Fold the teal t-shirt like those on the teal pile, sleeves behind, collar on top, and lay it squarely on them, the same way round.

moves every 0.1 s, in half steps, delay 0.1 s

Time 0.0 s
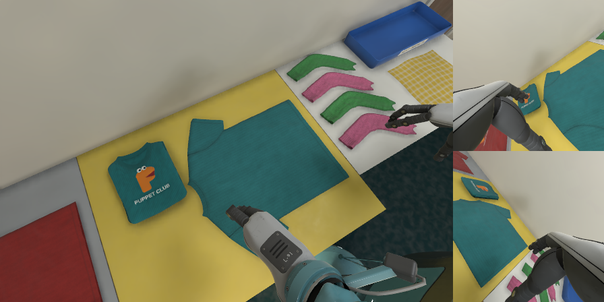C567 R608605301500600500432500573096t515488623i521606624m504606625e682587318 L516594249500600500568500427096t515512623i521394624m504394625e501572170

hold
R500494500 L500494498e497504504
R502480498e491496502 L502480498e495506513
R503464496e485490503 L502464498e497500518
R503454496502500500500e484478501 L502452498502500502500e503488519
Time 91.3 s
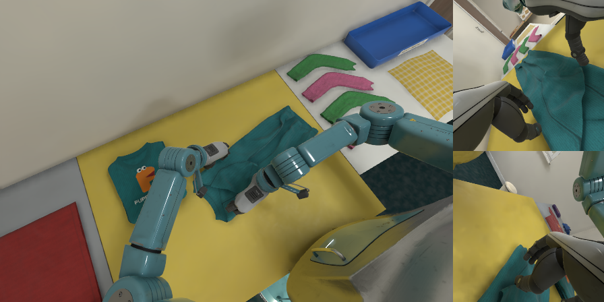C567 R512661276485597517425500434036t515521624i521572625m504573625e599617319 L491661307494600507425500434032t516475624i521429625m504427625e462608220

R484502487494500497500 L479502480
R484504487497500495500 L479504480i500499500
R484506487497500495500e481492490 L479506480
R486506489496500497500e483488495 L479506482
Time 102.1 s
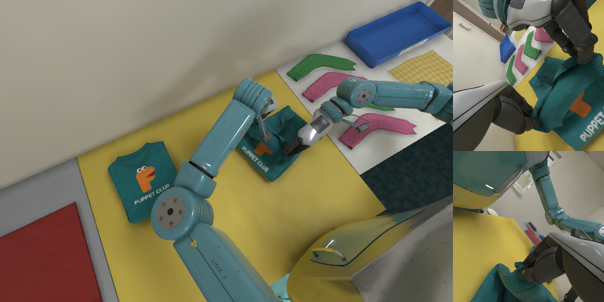C567 R551643311464592484430462439002t513536625i517553626m504553626e654612330 L526643339474596508425485435000t514466625i521451625m505451625e482601260

R519508516498500502500 L519508516502500502500
R516508513t505524491 L516508513500500502500
R510506510500500502500 L509504508
R504502503
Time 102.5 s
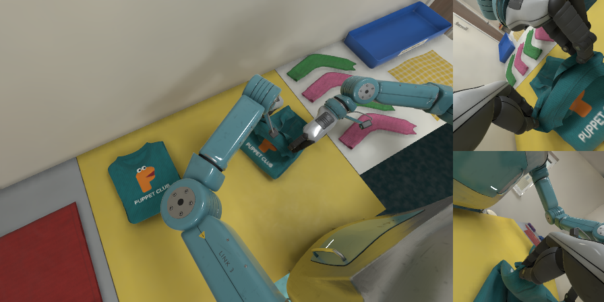C567 R554645313463591483431461439002t513536625i517553626m504553626e657612329 L529645341473596508425484435000t514466625i521451625m505451625e485601263

hold
hold
hold
R505504505498500502500 L505504505
R512506510e511498498 L512508510500502502500
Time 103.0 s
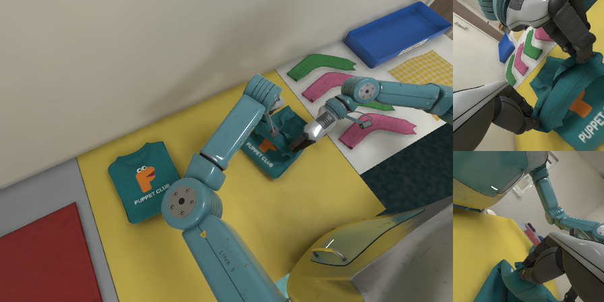C567 R554644313463591483431461439002t513536625i517553626m504553626e657612329 L529645341473596508425485435000t514466625i521451625m505451625e486601263

R517510515498500502500e515498497 L517512515
R521514518497500504500e518502493 L521512518499500504500
R523518521495500503500 L521516520
R525520521495500503500 L525518521501500504500
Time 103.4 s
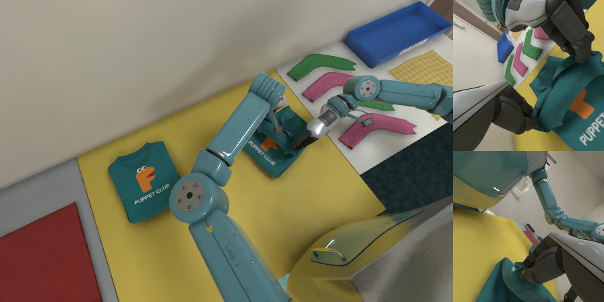C567 R559648317461590481432458440002t513536625i517553626m504553626e661613327 L533647345471595508426482436000t514466625i521451625m505451625e491601267

R525522521495498505500 L525522521501500504500
R526524523495500505500 L527524521501500504500
R527528521495500503500 L525526521501500504500
R523530521497500504500 L523528521501502504500
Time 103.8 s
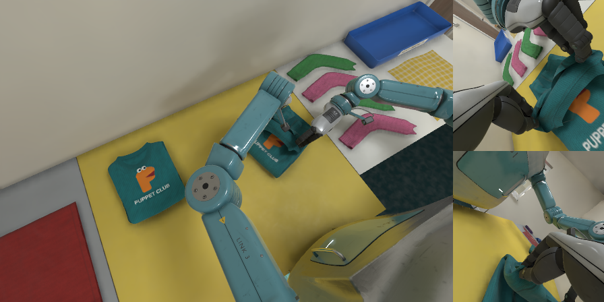C567 R564652321458588477434453442002t513536625i517553626m504553626e664615325 L539652350468594508426480435000t514466625i521452625m505451625e498602271

R521530518497500506500 L521530518501502504500
R519530518495500505500 L521532516499500504500e534496514
R517530515495500503500 L517530515499500504500e532488516
R516530513495500503500 L514528515501500504500e528494511
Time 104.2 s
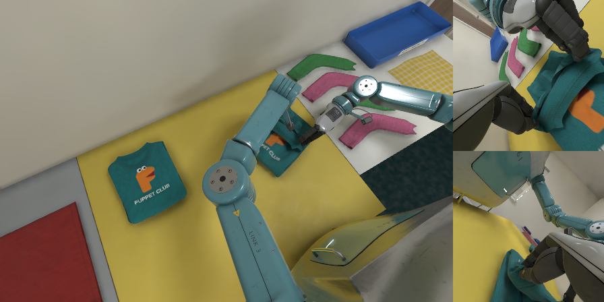C567 R567658325455586475435449443002t513536625i517553626m504553626e665618322 L542658353465594508426478436000t514466625i521452625m505451625e505602274

R512528510497500504500 L512526510501500504500
R511524508497500504500 L511524508
R509520506 L509520506500500502500
R507518505498500502500 L505518505500500502500
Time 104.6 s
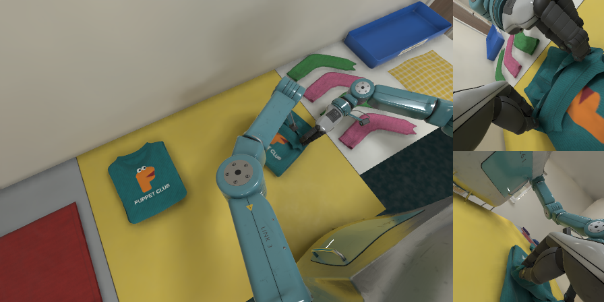C567 R570664327453584473437446444002t512536625i517553626m504553626e664620321 L545664355463593508427476436000t514466625i521452625m505451625e511603275

hold
hold
hold
hold
hold
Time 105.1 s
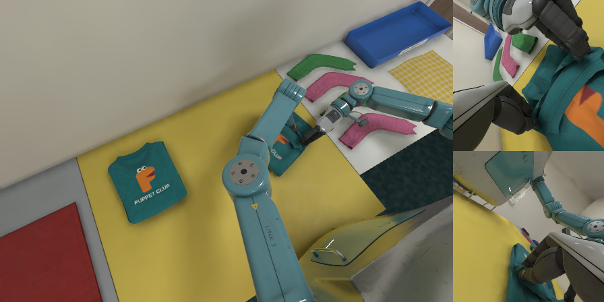C567 R570665327452583472437446445002t512536625i517553626m504553626e664621320 L545665355462592508427476436000t514466625i521452625m505451625e512603275

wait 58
R502502502 L502502502
R505502505 L505502505
R507500507 L507500507
R509500508 L509500508
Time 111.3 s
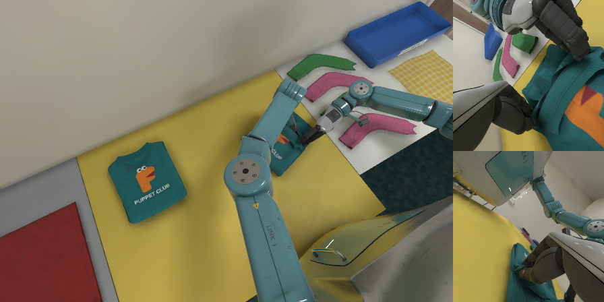C567 R571665328452583472437446445002t512536625i517553626m504553626e664621320 L546665356462592508427476436000t514466625i521452625m505451625e514603276

R509500508 L509500508
R509500506 L509500508
R507500505 L507500505
L505500505
